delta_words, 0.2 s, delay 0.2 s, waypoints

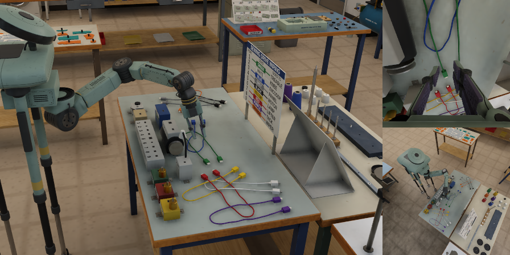R 44 953 1664, 27 96 -9, 95 -25 20, 31. Base. Camera 1060, 1 49 87, 100 -1 0

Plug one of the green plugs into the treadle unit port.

R right 17 down 19 near 38 tipnear 3 ccw 13 tipleft 10
